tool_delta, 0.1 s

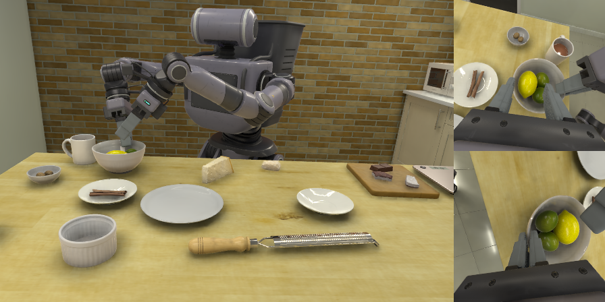R -278 301 927, 24 90 -36, -1 -37 -93, 9. L -251 235 831, -63 78 0, -3 -2 100, 54. Camera 362, 1 32 95, 100 -5 0

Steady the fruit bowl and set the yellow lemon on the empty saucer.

R500501499500500500499 L500501503500500501500
